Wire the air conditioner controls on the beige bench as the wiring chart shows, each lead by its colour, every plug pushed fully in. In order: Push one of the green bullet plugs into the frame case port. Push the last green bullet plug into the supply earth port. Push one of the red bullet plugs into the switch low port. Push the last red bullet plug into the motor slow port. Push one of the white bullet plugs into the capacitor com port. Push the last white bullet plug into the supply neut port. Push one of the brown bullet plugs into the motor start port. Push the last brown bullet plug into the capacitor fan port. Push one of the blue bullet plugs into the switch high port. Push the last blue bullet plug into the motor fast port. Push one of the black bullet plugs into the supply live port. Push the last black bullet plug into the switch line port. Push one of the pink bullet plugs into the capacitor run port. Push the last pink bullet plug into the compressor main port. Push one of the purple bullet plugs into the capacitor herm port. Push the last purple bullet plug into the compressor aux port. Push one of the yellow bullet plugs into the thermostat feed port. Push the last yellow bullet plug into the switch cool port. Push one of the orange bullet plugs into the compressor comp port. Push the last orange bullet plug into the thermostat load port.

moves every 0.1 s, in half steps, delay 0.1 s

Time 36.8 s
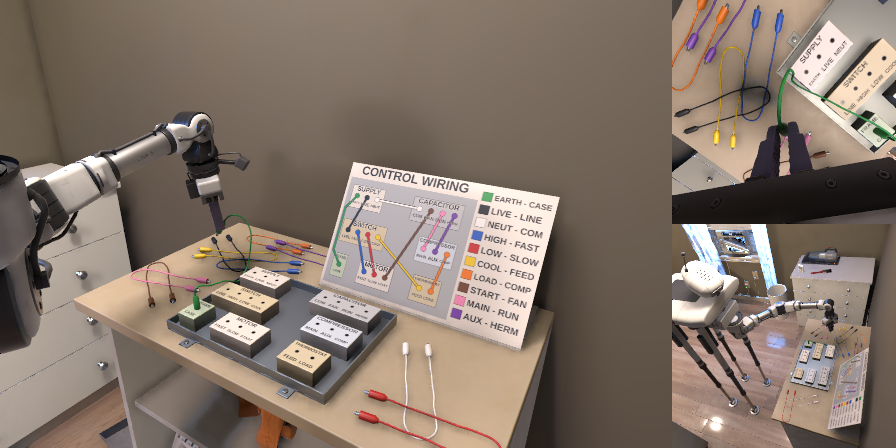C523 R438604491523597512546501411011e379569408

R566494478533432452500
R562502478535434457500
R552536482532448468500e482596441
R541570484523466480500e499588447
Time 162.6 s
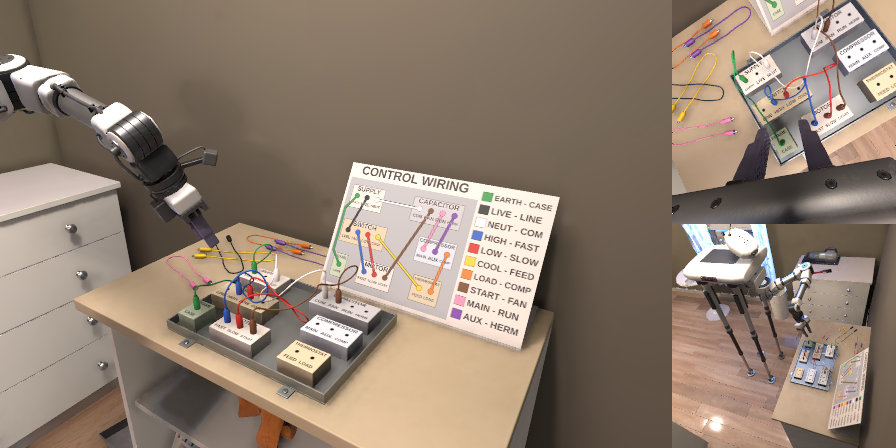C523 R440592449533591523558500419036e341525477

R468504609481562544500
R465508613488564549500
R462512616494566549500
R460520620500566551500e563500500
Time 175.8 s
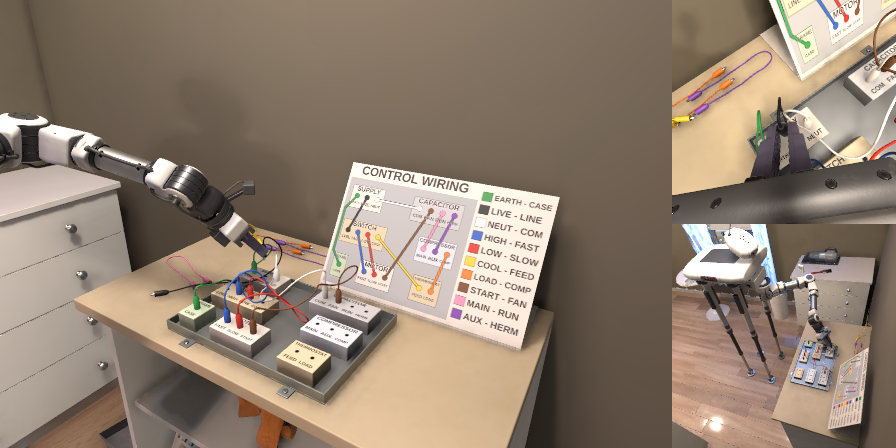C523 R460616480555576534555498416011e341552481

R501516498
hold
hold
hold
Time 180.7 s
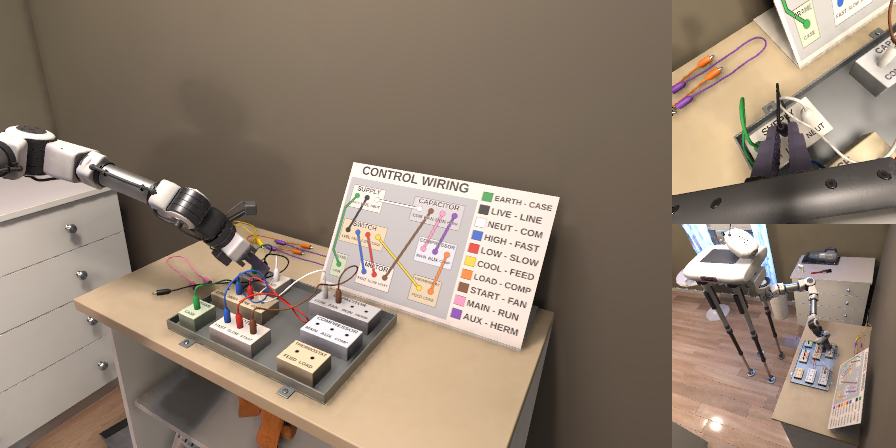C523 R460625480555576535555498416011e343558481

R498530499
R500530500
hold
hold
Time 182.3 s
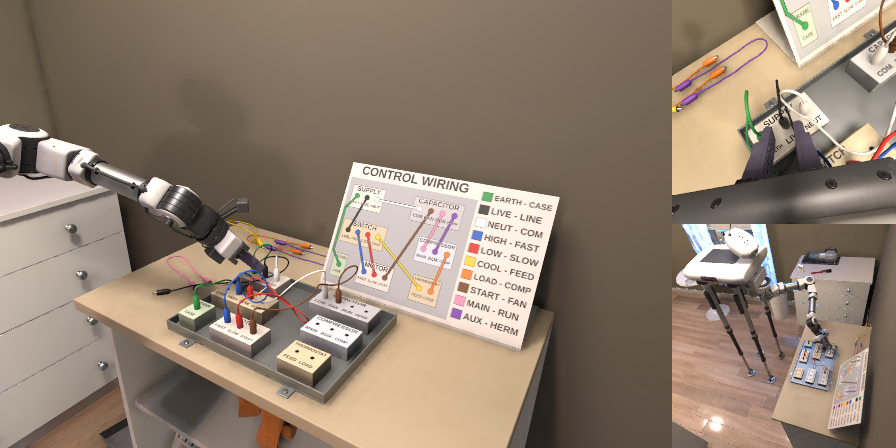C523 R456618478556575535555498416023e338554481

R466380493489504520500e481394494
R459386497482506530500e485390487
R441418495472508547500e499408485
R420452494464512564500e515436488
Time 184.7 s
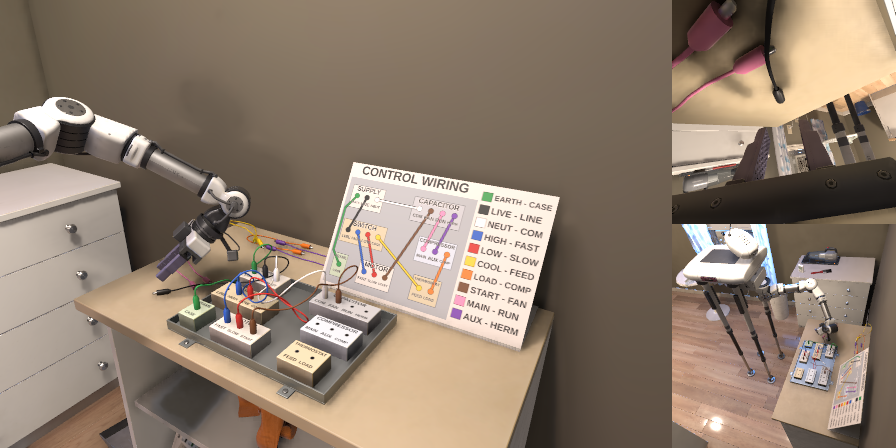C523 R402629475428565477530499405036e366546478

R499546496
R501540498503500499500e508516501
R500532500
R500518500
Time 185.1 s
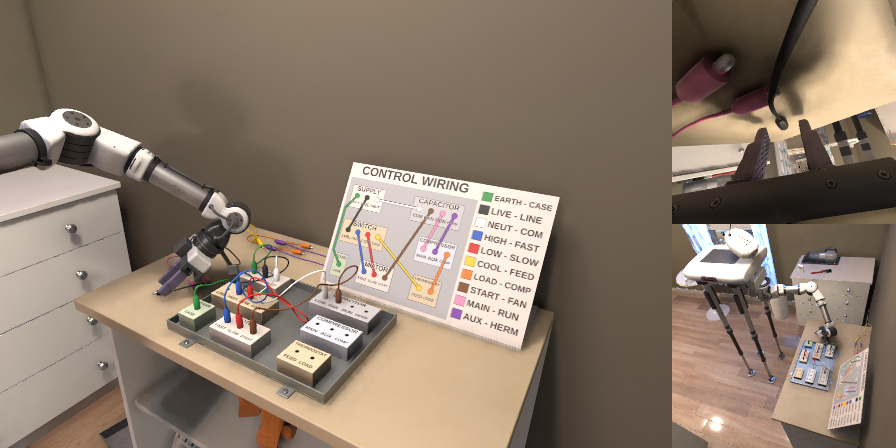C523 R402637475428566477530500405036e368551478

hold
hold
R500502500500500500464
hold
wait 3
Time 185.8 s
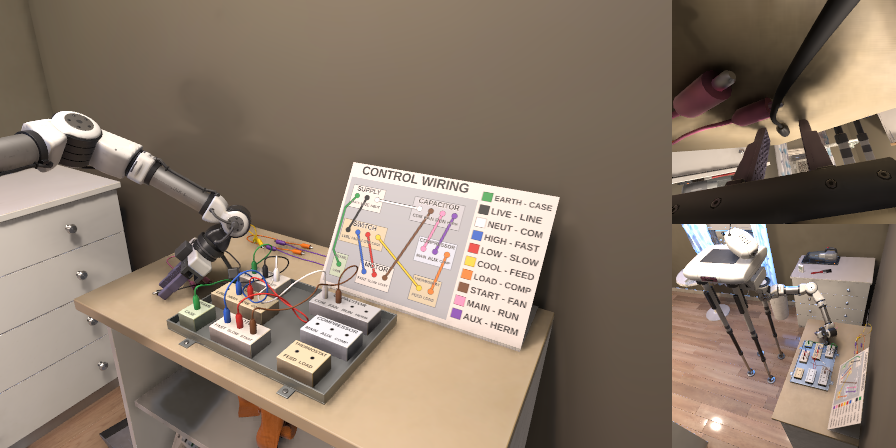C523 R402638474428566477530500405028e368552478

R499502504
hold
hold
hold
hold
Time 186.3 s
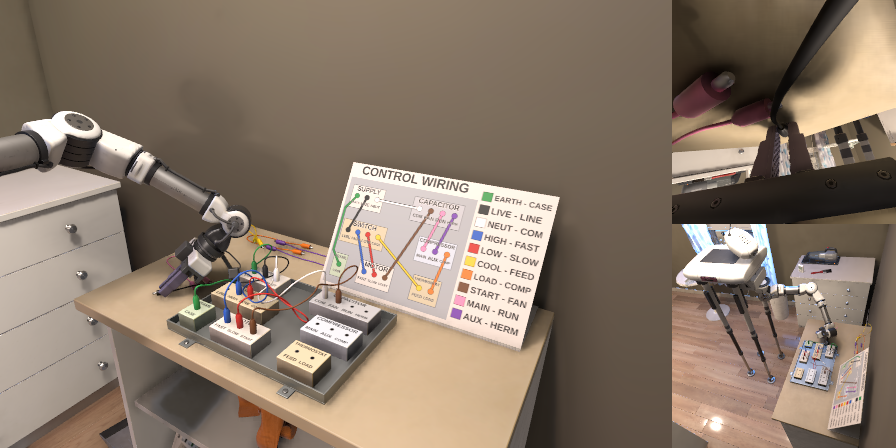C523 R402638474428566477530500405012e368552478

R500474500
R503444499501500498500
R508408496502498494500e476436503
R509388497503496492500e473422499
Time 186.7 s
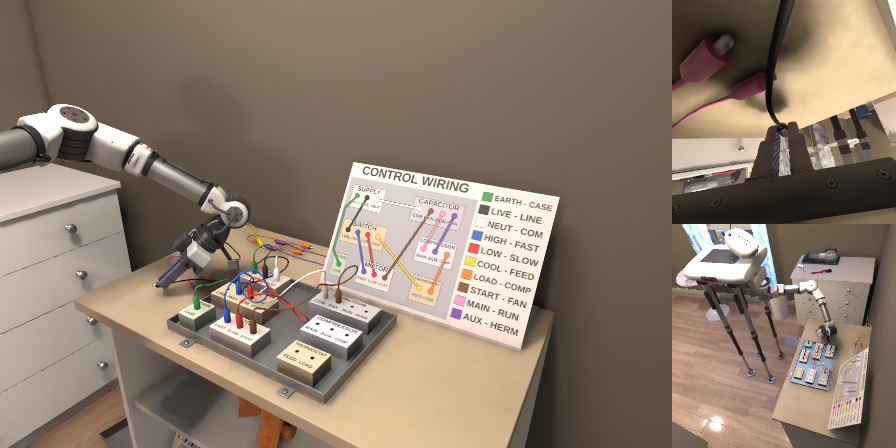C523 R403628474430568477531500405012e365545478

R512376496504494489500e468414496
R515376494503490484500e458416492
R527384490509484472500e447416489
R542400487518478458500e435420485
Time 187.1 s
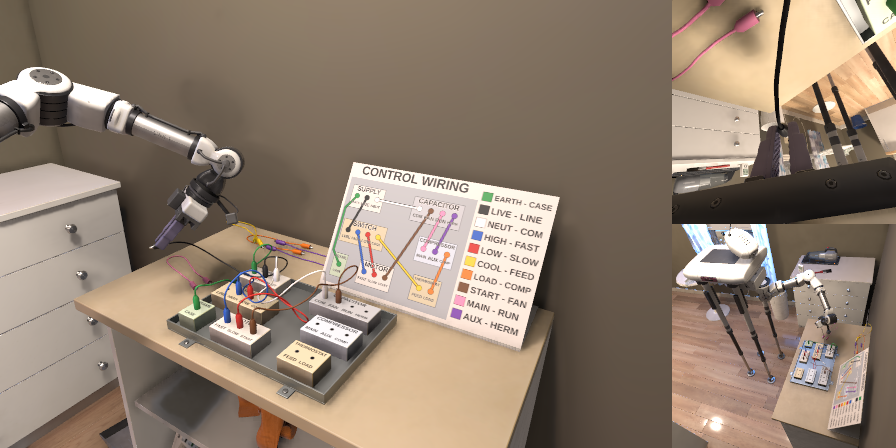C523 R407602473441577476537500407012e356527477

R556436483526474446500e425446490
R563472481531470439500e414498505
R566494484535468438500e417526510
R567502488539466439500e425538511
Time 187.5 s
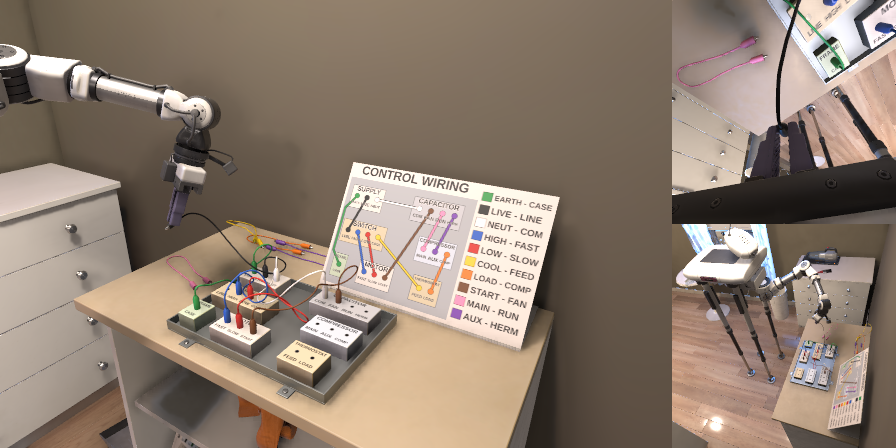C523 R417593470476596486553500415012e344521476

R567502488545466441500e446520503
R564500490549468442500e467500498
R562502491554468446500e493508502
R561510493554468451500e525512506
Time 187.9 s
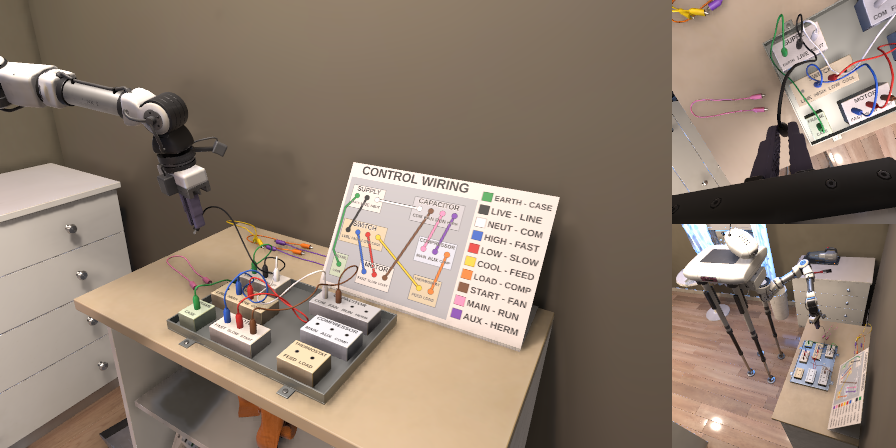C523 R430593468517597517572500431012e333524477

R555540493550472458500
R547572492542478468500
R530596493526488479500e571558513
R515600494511496491500e549562512
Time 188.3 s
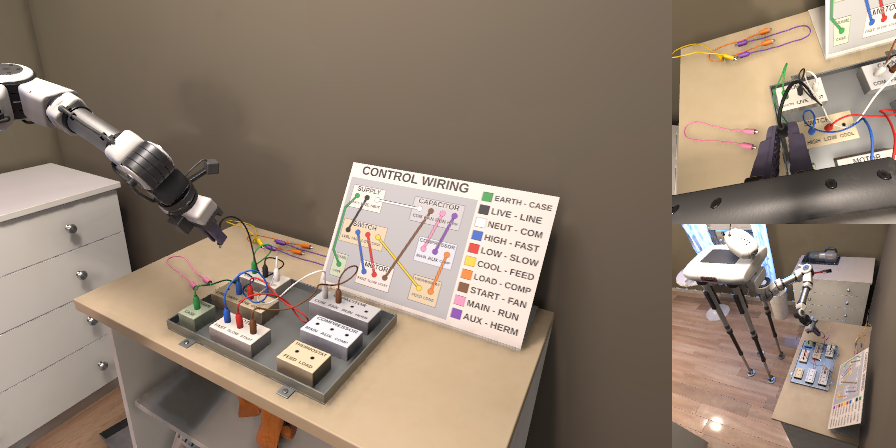C523 R442606466535578552584498446012e347532479

R503584499e525552508
R501560498e515538505
R501532498
hold
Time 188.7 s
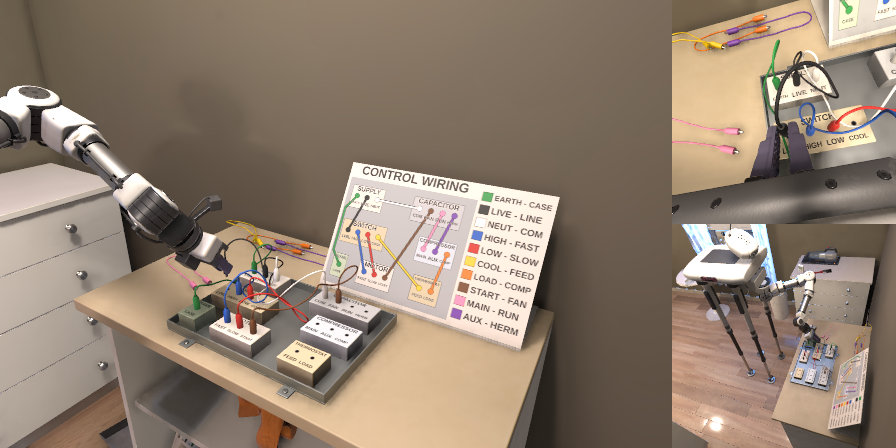C523 R442618465536577553584498446012e350539480

hold
hold
hold
R499508502
R499518502
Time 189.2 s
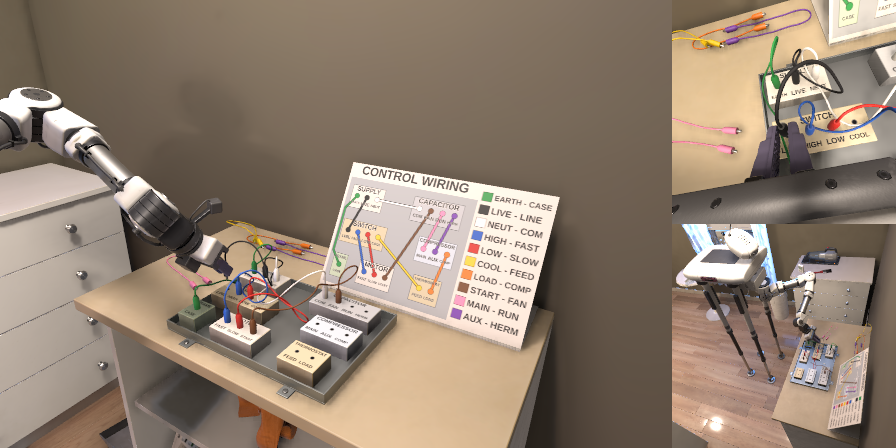C523 R442619465536577553584498446012e351540480

R499524502
R500526500
R500522500
R500518500
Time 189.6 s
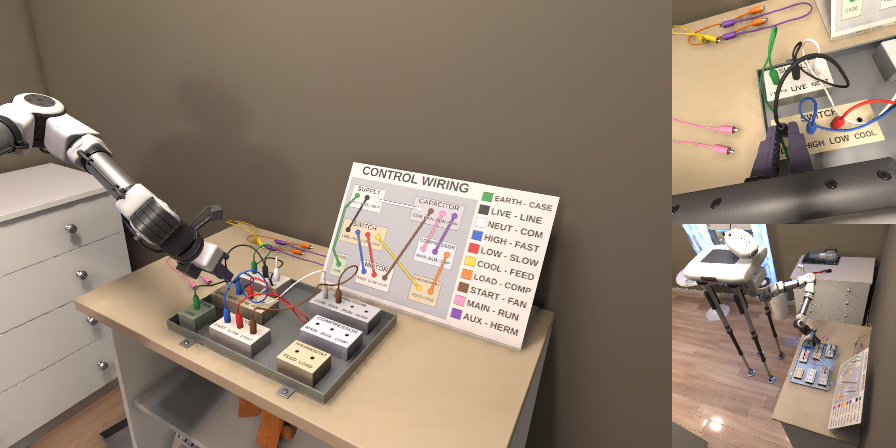C523 R442623466536577553584498446012e351543481

R500518500e506506500
R500520500
R500526500
R499530502
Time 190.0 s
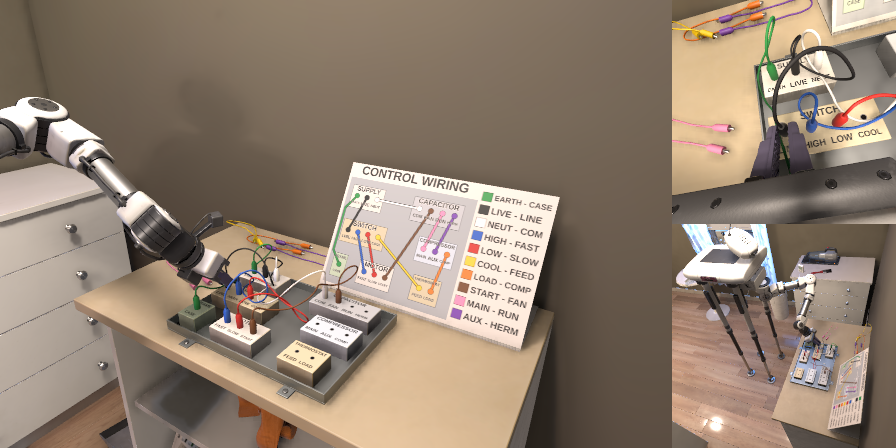C523 R442626466536576554584498446012e352546481

R499526502
hold
hold
R499510502497500501500
R500502500500500500511
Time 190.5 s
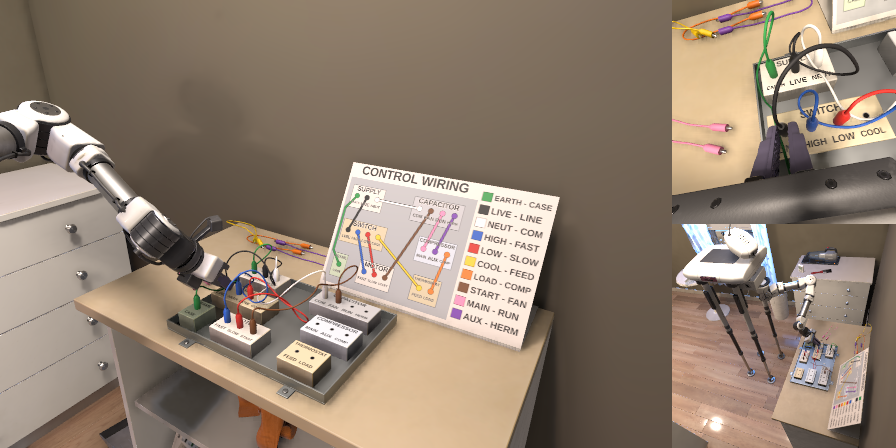C523 R442628466537575555584498446012e352547481

R500500500
hold
hold
hold
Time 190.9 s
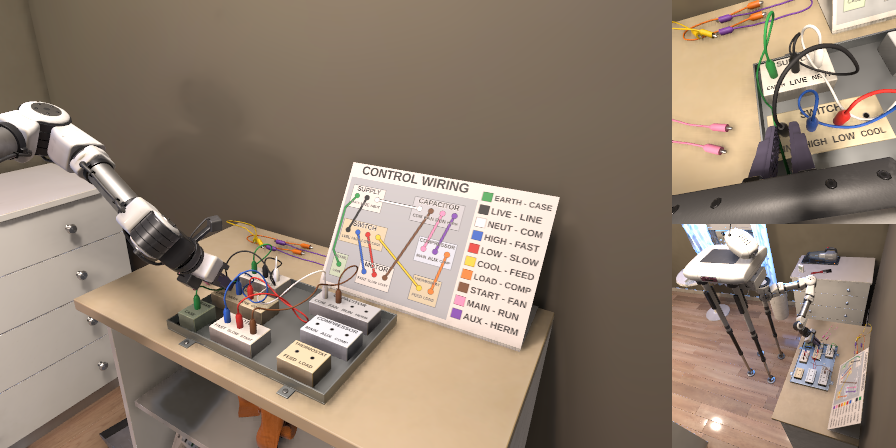C523 R442628466537575555584498446021e352547481

hold
R499496497
R490476486e496482499
R482448473e495462496
R482408473e485440493
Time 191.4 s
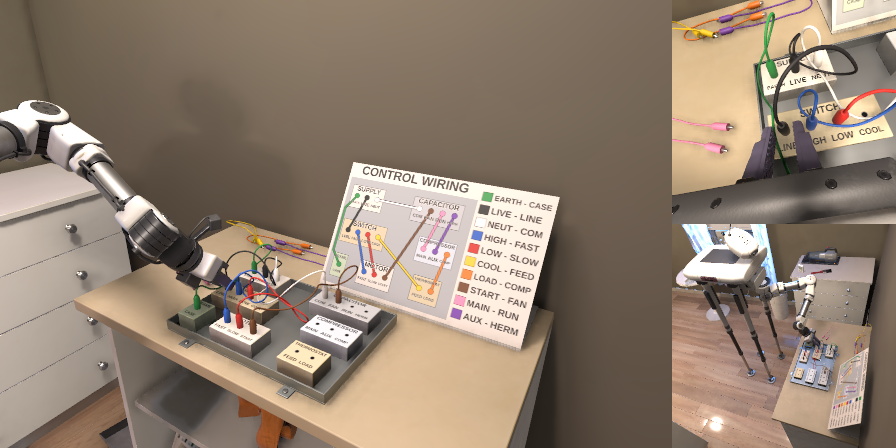C523 R441624464537575554584498446023e351543481

R487380481500500500513e476424490
R494372492e471422486
R499380497e472428484
R500406500e477448486
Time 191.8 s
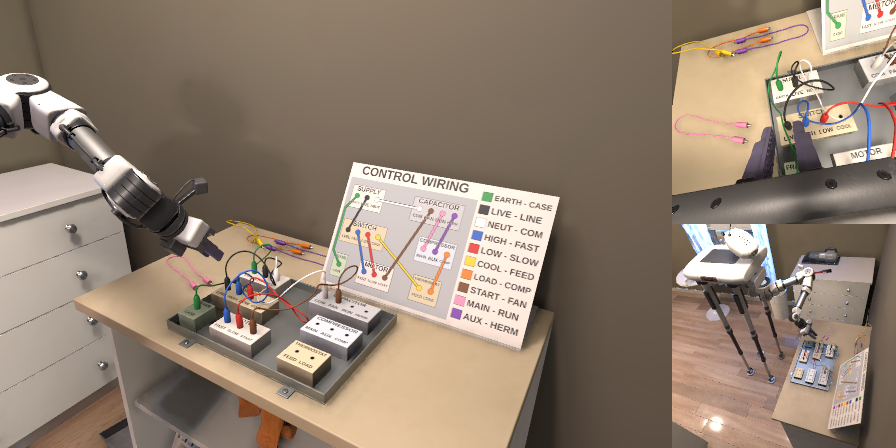C523 R438600460537575555584498446025e346528478

R499434502e487466487
R501468503
R501490503
hold
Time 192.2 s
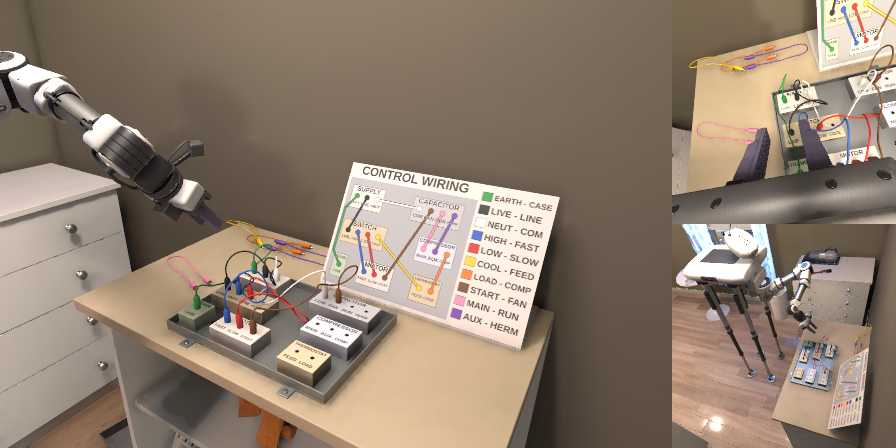C523 R438589460537575555584498446036e343523477

R500500500
B501499500
B507494500
B519486500
B532476500
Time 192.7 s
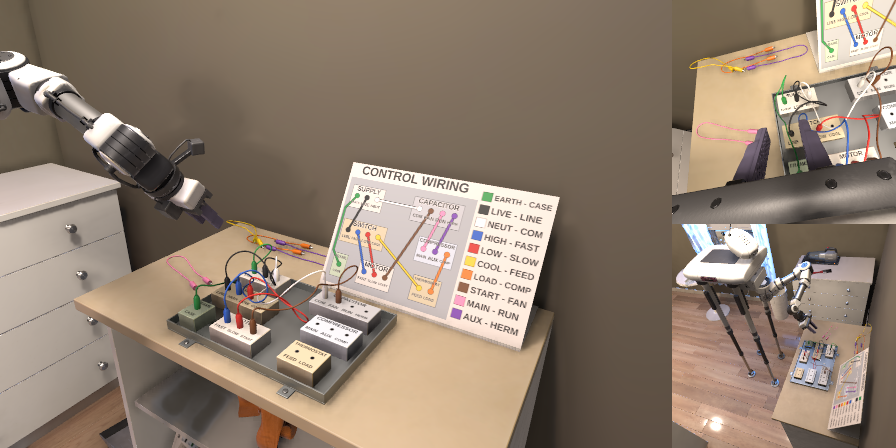C523 R439588460537575555584498446036e345523477

B541469500
B545466500
B543468500
B536473500
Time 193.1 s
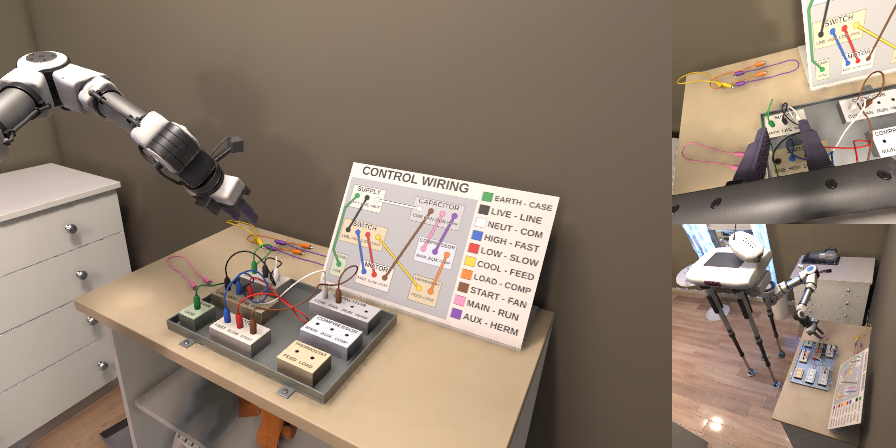C523 R460589468537575555584498446036e368523486

B525481500
B511491500
hold
hold
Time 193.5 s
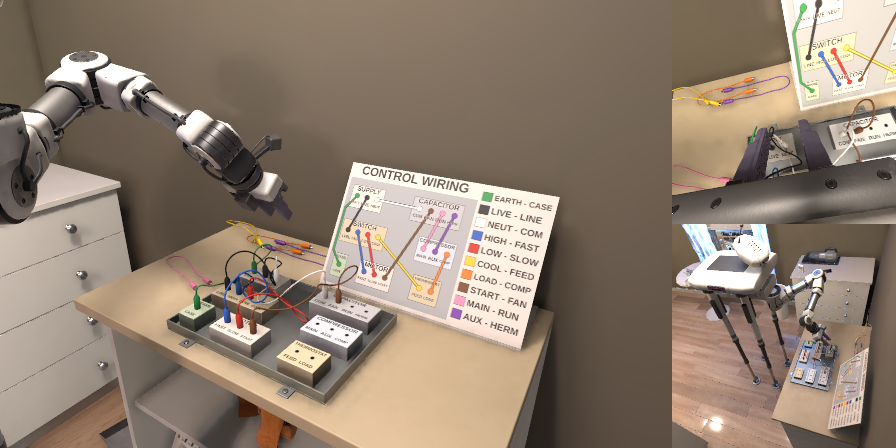C523 R472589473536575555584498446036e376523489

hold
hold
hold
hold
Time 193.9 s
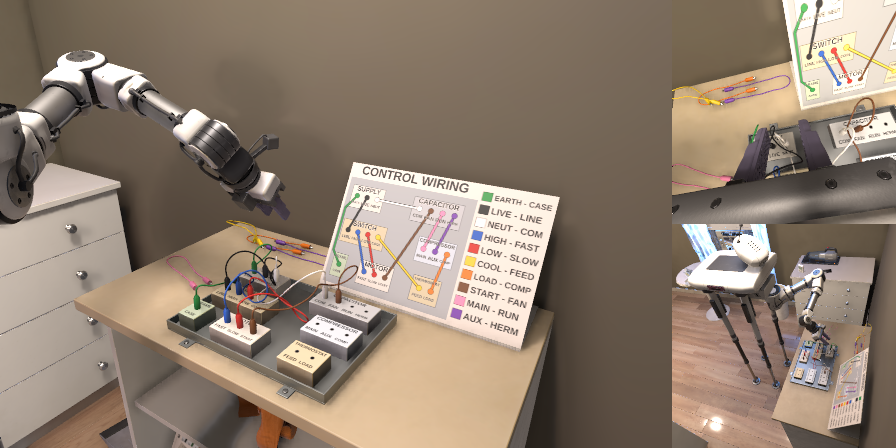C523 R470589472537575555584498446036e375523489

R481502506487488506500
R460506512472474516500
R439506518455460521500
R424506519444450522500e448520504
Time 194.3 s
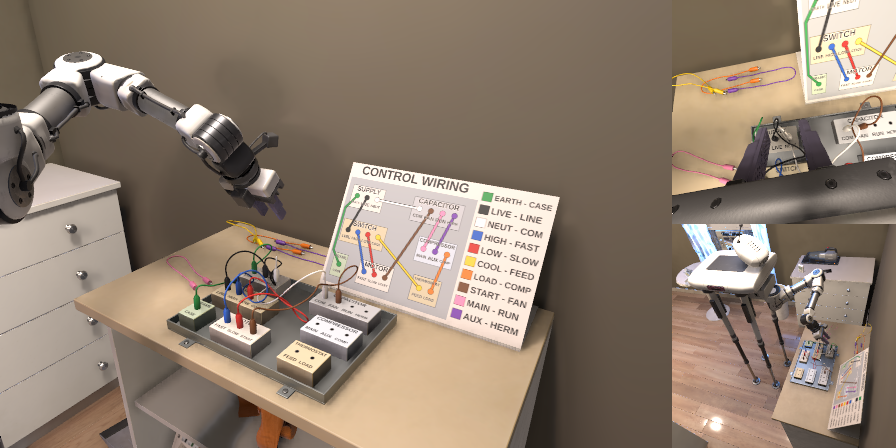C523 R465589474525584548590498457036e371525489

R420506520437444519500e435530504
R422504519432444513500e430542502
R424502519431444505500
R427500518433444499500
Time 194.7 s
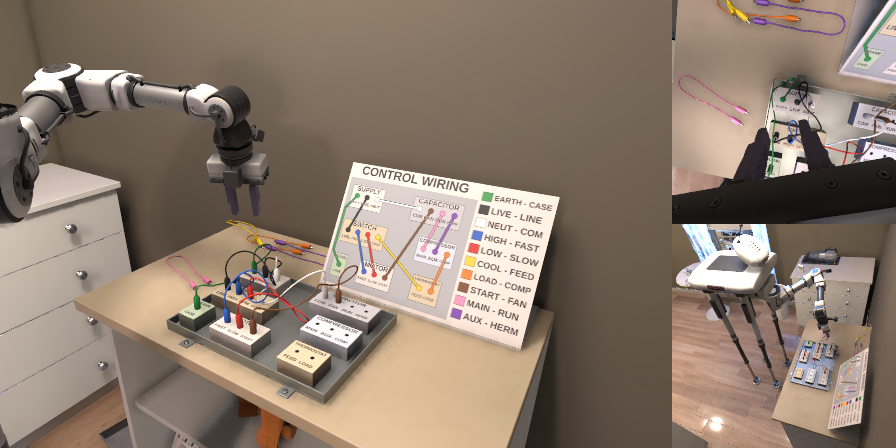C523 R449590478502600509600498496036e356533490

R431498517433444493500
R437498519433444486500
R438514522435446479500
R442536523441448474500e394606446
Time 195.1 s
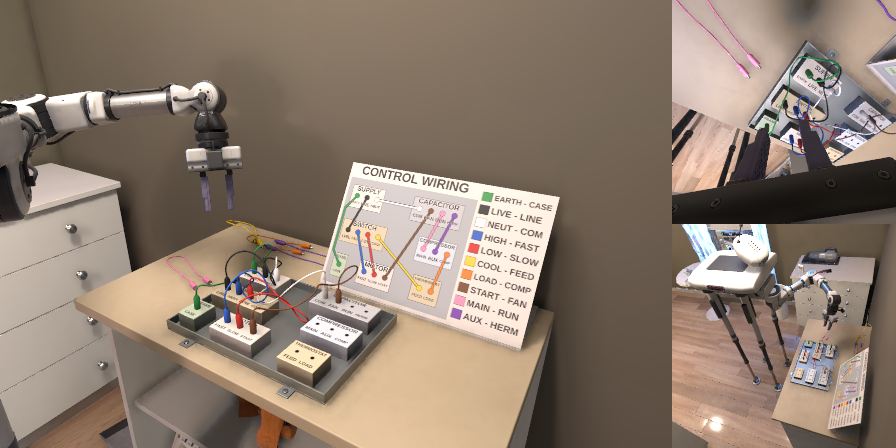C523 R435590482516592464593499537036e335551484

R453576520454456474500e413612439
R467608517467466479500e439612442
R480622510480478485500e467598453
R487616508486486491500
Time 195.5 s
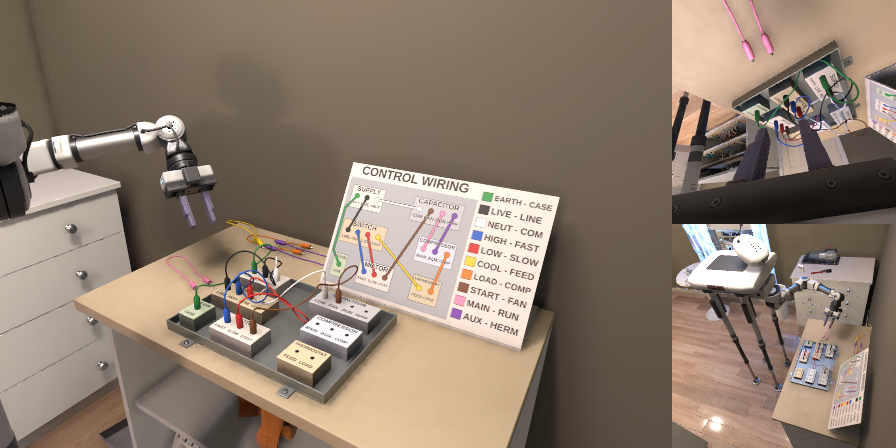C523 R426603486541574447579499561036e323569475

R490592505492492493500
R493564502495494496500
R496532501
R499512502
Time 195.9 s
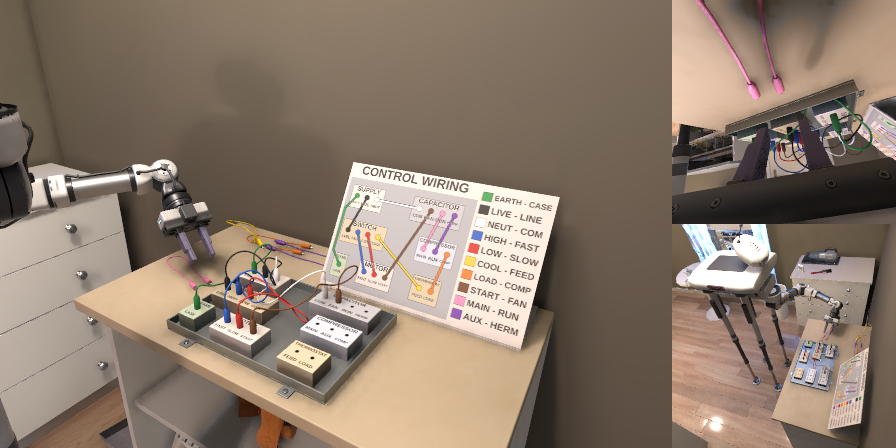C523 R424623487550567445574500567036e320583468

hold
hold
hold
hold
R498498499
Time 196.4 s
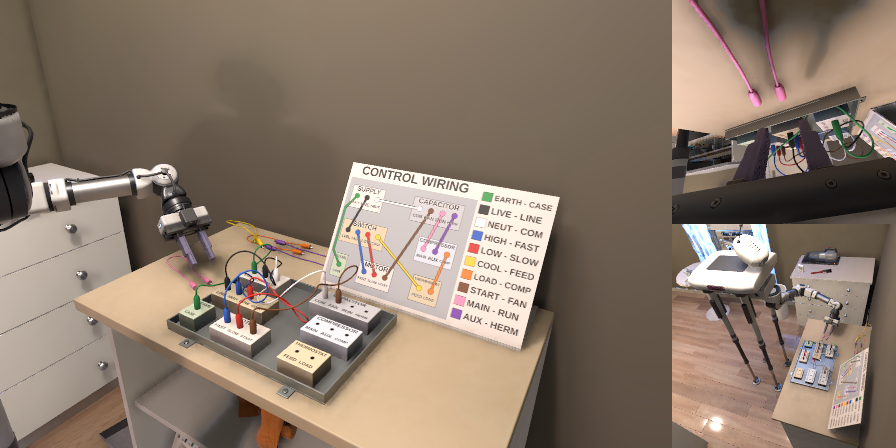C523 R424625488550567445574500567036e320583468

hold
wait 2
R500500500501500498491
R500502500
R502516501499500497500
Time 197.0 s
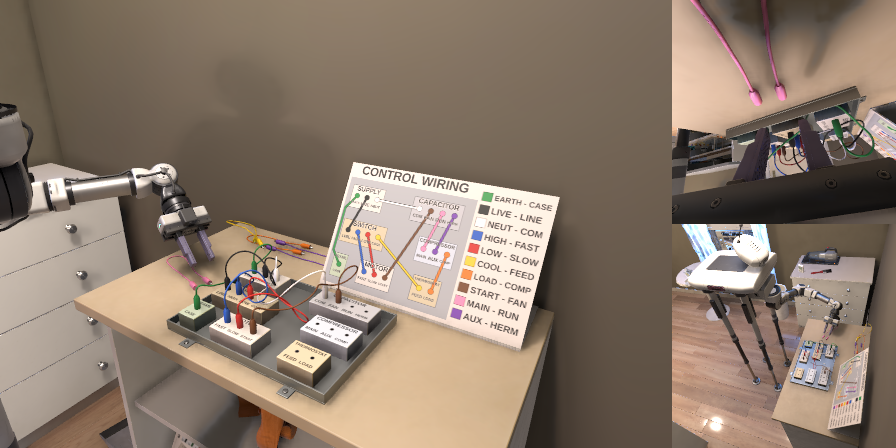C523 R424624488550567445574499567036e320583468

R504532501497500497500
R504544501495502496500
R503546503495502496500e513520500
R501542503
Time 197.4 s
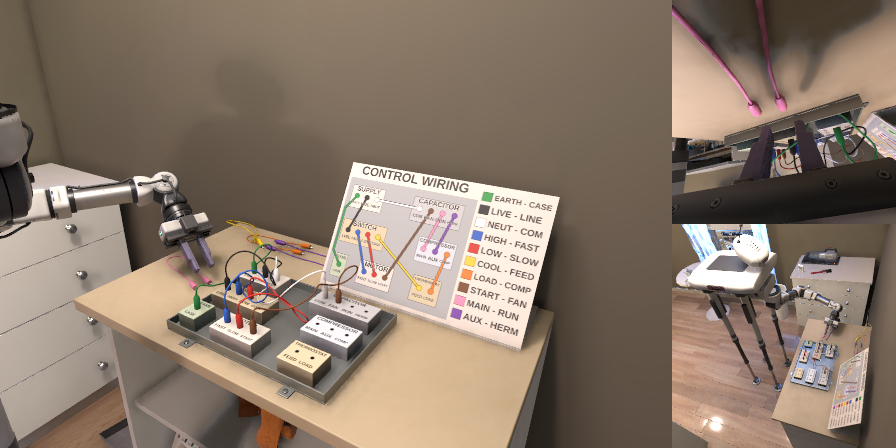C523 R424631488551564443575499567027e322588467

R500534500
R500520500
hold
R500500500
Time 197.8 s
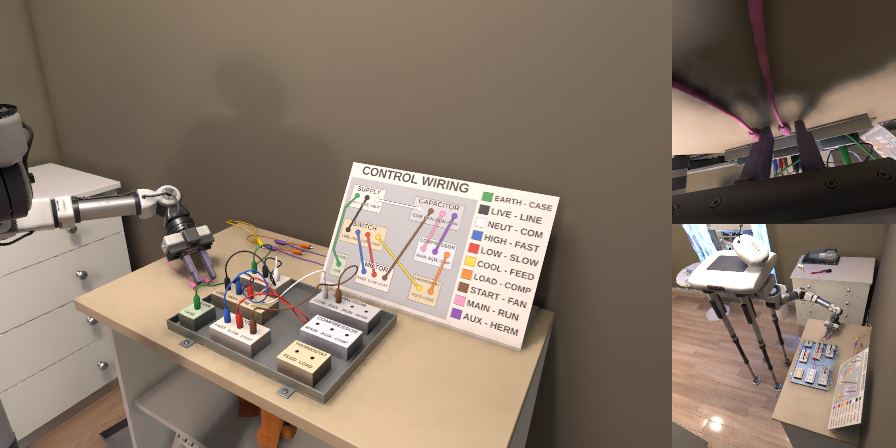C523 R425637488552564443575499566027e323590467

R500500500500500500473
hold
hold
hold
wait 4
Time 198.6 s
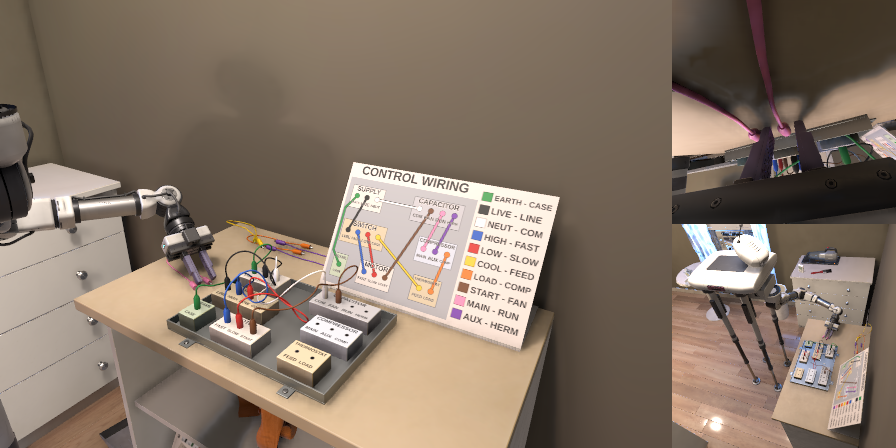C523 R425637488552564443575499567012e323590467

hold
hold
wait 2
R500484500
R500468500501502503500
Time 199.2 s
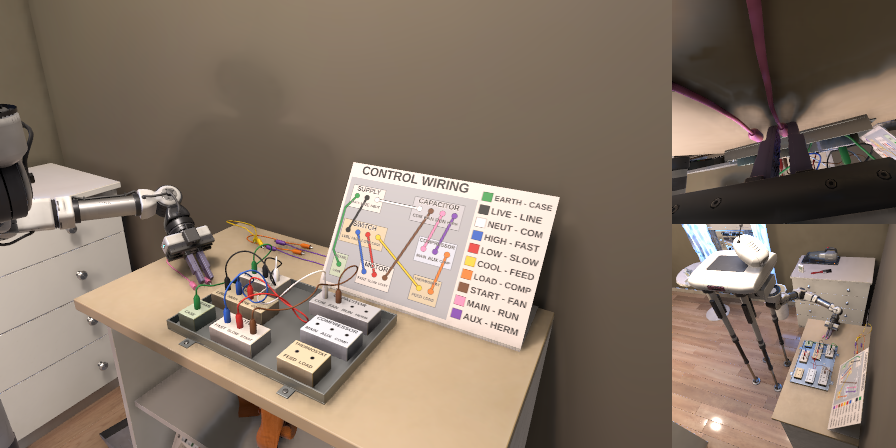C523 R425637488552564443575499566011e323590467

R496456501510512508500
R493450502517524512500
R491448503520530515500
R488450504522530516500
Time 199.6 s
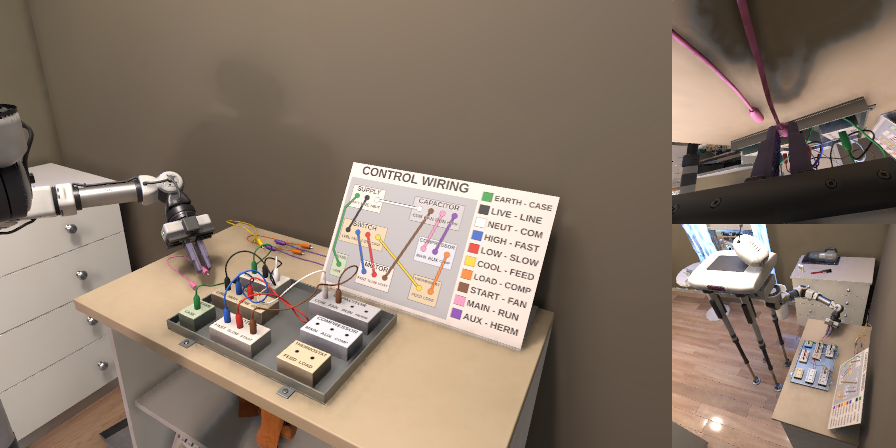C523 R424627488541571443582499558011e325580473

R488440504525532514500e516426535
R489426507527534513500e517416533
R488410511538544513500e519402532
R484402516548554514500e519396525
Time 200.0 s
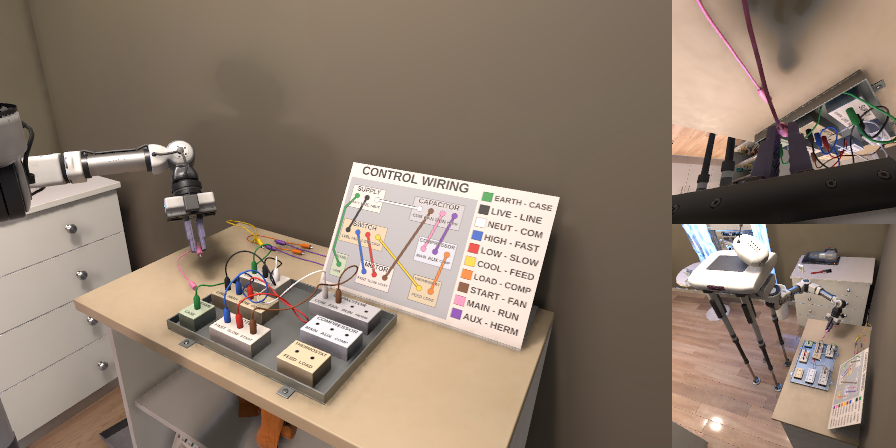C523 R421616489523583449592499540011e327568478

R483398520554558509500e515398518
R485400520555560506500e505408504
R487404521555562499500e490422491
R491400522555562493500e475438479
